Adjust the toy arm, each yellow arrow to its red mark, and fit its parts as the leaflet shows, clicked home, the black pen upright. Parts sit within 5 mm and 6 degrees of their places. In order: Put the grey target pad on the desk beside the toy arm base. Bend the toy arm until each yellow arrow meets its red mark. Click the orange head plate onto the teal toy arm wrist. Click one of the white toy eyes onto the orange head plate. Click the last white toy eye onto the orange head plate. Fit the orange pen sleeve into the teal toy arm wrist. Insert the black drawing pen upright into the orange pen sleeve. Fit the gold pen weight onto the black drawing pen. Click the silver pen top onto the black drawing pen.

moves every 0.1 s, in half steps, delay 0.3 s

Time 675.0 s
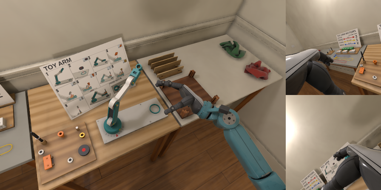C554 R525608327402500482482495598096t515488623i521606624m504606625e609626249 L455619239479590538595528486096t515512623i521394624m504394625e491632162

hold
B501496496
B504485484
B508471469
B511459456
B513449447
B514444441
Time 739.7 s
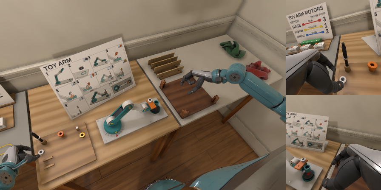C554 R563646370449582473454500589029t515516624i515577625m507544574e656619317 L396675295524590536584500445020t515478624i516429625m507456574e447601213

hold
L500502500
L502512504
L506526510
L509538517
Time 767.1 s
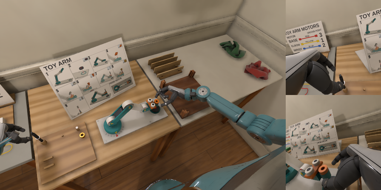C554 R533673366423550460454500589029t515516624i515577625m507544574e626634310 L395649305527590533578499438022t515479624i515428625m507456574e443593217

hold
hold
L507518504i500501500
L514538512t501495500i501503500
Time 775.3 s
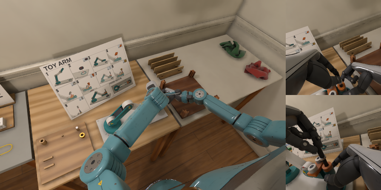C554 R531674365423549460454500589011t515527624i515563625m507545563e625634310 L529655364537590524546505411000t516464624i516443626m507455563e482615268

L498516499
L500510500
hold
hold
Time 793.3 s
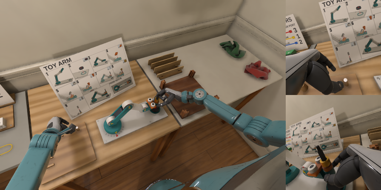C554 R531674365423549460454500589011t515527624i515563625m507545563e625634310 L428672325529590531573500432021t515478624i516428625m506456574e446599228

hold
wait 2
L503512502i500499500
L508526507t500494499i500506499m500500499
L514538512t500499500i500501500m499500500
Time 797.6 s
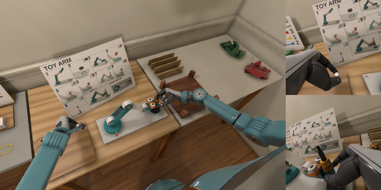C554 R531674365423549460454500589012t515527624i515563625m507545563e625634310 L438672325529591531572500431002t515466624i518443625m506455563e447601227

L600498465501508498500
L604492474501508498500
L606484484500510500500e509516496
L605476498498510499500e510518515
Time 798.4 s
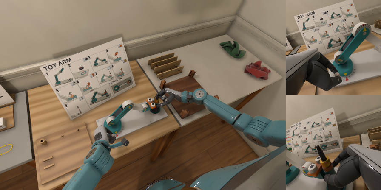C554 R531674365423549460454500589012t515527624i515563625m507545563e625634310 L482667315533591527563500422002t517466624i518443625m506455563e451609217

L586452542498508499500
L587452545498508499500
L585450549500508500500
L580452553500510500500e540506587
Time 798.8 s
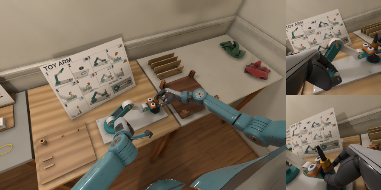C554 R531674365423549460454500589012t515527624i515563625m507545563e625634310 L502658322534591525558500419002t517466624i518443625m506455563e456615230

L575454562500510500500e541496590
L566460574501508498500e545490590
L553466585501508498500
L538474595500508500500
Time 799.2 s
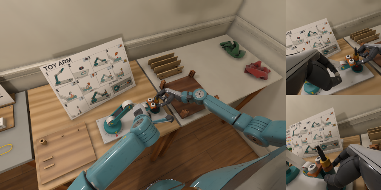C554 R531674365423549460454500589012t515527624i515563625m507545563e625634310 L517649331536591523554500416002t517466624i518443625m506455563e463617243

L525480602502508501500
L516490597502506501500
L510502584503506499500
L504516553
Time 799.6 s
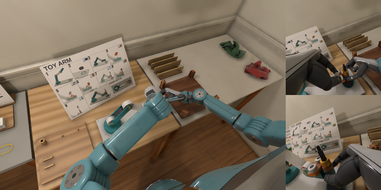C554 R531674365423549460454500589012t515527624i515563625m507545563e625634310 L528642352537591520548500412002t517466624i518443625m506455562e475613265

L500526521
L498522503
L498512499500500500500
hold
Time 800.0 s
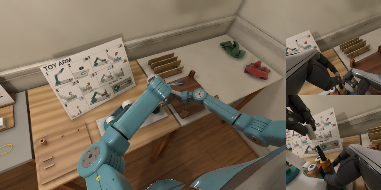C554 R531674365423549460454500589012t515527624i515563625m507545563e625634310 L529645364538590519545500411002t517466624i518443625m506455562e482610271

hold
Rt502513497
L499500502
hold
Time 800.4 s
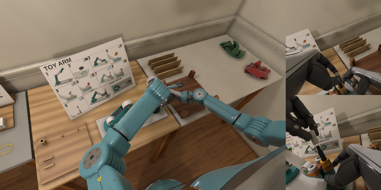C554 R531674365423549460454500589011t515527624i515563625m507545563e625634310 L529646364538590519545500411002t517466624i518443625m506455562e482611271

L500500500
L500504500
L498510499502498501500e497500498
L497514501
L497514501502500501500
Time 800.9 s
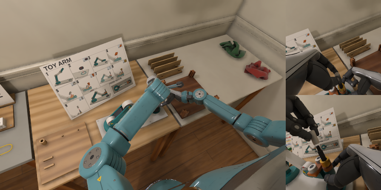C554 R531674365423549460454500589012t515527624i515563625m507545563e625634310 L529646364538590519545500411002t517466624i518443625m506455562e482611271

L500512500
hold
L500502500
hold
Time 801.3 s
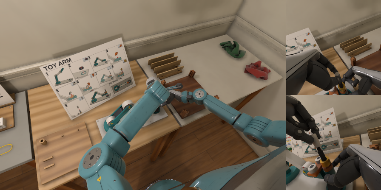C554 R531674365423549460454500589012t515527624i515563625m507545563e625634310 L529649364537590521546501411002t518466623i518443625m506455562e482612271

hold
L500506500
L500514500
L500516500
L500516500
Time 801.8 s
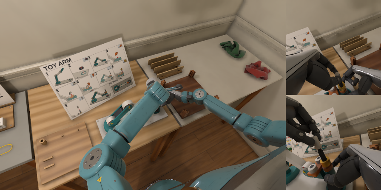C554 R531674365423549460454500589012t515527624i515563625m507545563e625634310 L529649364537590521546501411002t518466623i518443625m506455562e482612271

L498520499
L498522499
hold
hold
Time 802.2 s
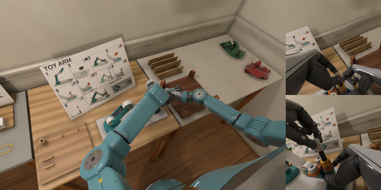C554 R531674365423549460454500589011t515527624i515563625m507545563e625634310 L529652364538590521546502411002t518465623i518443625m506455562e482613270

L499512497
L499506497
L499502497t500479492
L500496500
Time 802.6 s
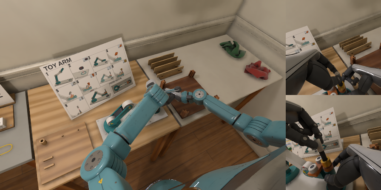C554 R531674365423549460454500589011t515528624i515563625m507545563e624634310 L529652364538590521546502411001t519465623i518443625m506455562e482613270

L500492500
L500490500
L500492500
hold
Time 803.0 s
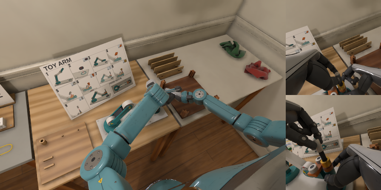C554 R531674365423549460454500589012t515527624i515563625m507545563e625634310 L529651364538590521546501411002t518466623i518443625m506455562e482613270

hold
L500498500
hold
hold
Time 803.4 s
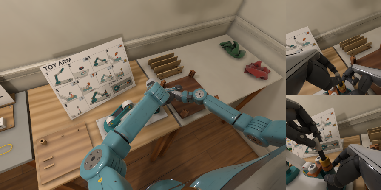C554 R531674365423549460454500589012t515527624i515563625m507545563e625634310 L529650364537590521546501411002t517466624i518443625m506455562e482612270

hold
L500498500
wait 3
Rt501507499i501493498 Lt501489497i501512496
Rt499500500i500499500 Lt501500500i500501500
Rt500499500i500501500 Lt500501500i500499500
Rt500499500i500502500 Lt500501500i500499500
Rt500498500i500502500 Lt500501499i500498499
Rt500498500i500503500 Lt500502499i500498499
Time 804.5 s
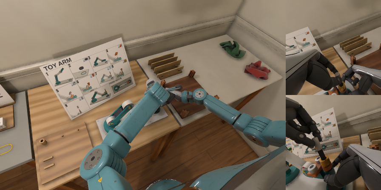C554 R531674365423549460454500589014t515526625i515564626m507545563e625634310 L529650364537590521546501411005t518468624i518442626m506455562e482612270

Rt500493500i500508500m500499504 Lt499508500i499491500m500501504
Rt500495500m500499506 Lt498507501i498492500m500501506
Rt500497500m499500507 Lt498504501m500500506
Rm499500506 Lm500500506
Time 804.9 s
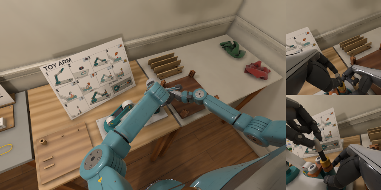C554 R531674365423549460454500589019t515523625i515568625m507545564e625634310 L529650364537590521546501411009t517471623i518438625m506456563e482612270

Rm500500505 Li499499500m500500505
Rt500501500m500500502 Lm500501504
R500498500500502500500m500500502 L495492497m500500502
R500492500 L490476494m500500502
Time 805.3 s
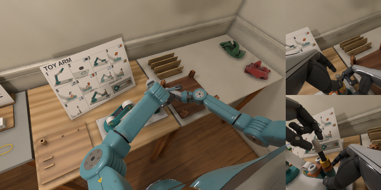C554 R531674365423549460454500589024t515520625i515573625m506544571e625634310 L529650364537590521546501411016t515475624i516432625m506456570e482612270

R500490500500504500500 L484462479
R501488498500504500500m500500501 L482456455500498500500e460492477
R501488498501504498500 L481462429500494500500e451500461
R500488500501504498500 L484476408498492499500e452510447
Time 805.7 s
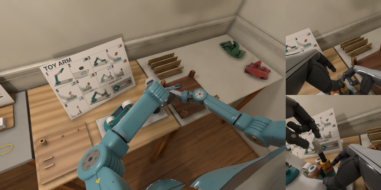C554 R531673365422549461455500589023t515520625i515573625m506544573e626634310 L527645362537590521546501411016t515475624i515432625m506457574e479611269

R500488500 L476498401498492499500e453518434
R500488500500504500500 L462514405498492499500
R500490500 L447530412498492499500
L437540420498492499500
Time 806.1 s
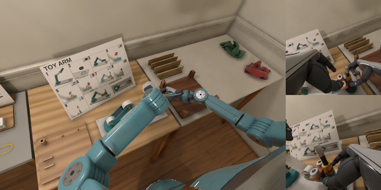C554 R531671365422550463457500590023t515521625i515573625m506544574e627634309 L524640348537590522549501413016t515475624i515432625m506457574e472612262

L437544429498494499500
L438542439497494501500e461492420
L448536450497494501500e469488434
L461528464e478490450
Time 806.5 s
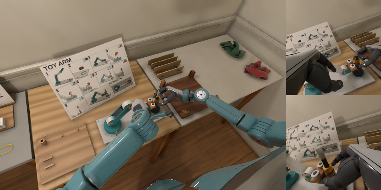C554 R531669365421550464459500591023t515521625i515573625m506544574e629634309 L512646330536590524555501416016t515475624i515432625m506457574e462615245

L478516478500498500500
L489506491
hold
hold
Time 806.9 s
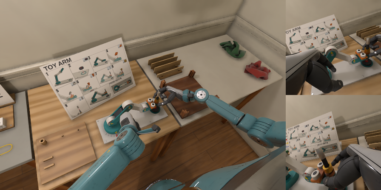C554 R531669365421550464459500591023t515521625i515573625m506544574e629634309 L502653321535590524557500418016t515475624i515432625m506457574e456614230

hold
Rt500505500i500495500
hold
Rt500505500i500495500
Rt500505500i500494500
Rt500505500i500494500
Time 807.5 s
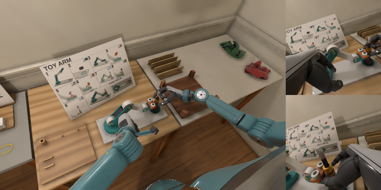C554 R531669365421550464459500591020t515523625i515571626m506544574e629634309 L502653320535591525557500418016t515475624i515432625m506457574e455613229

Rt500499500i500494500
Ri500494500
Rt500505499i500496499
Rt501512498i501494498m500500497
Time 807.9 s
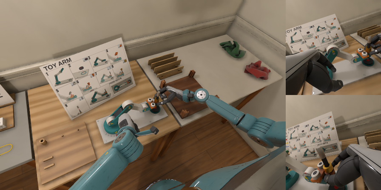C554 R531669365421550464459500591012t515527625i515565626m506544574e629634309 L502653320535591525557500418016t515475624i515432625m506457574e455613229

Rt501513497
R500502500t501512497i501493498m500500497
R500506500i501492498m500500497
R500508500t500509498i501491497m500500497
